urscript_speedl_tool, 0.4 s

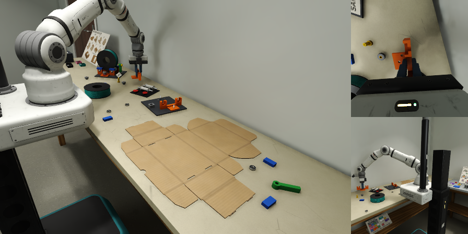R -218 411 1361, 0 100 0, 96 0 29, 13. Base. Camera 1294, 2 46 89, 100 -5 0

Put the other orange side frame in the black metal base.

speedl(in_tool([-0.236, 0.069, -0.040, 0.00, 0.00, 0.96]), a=5)
rq_move(255)
set_base([0.000, 0.000, 0.000])
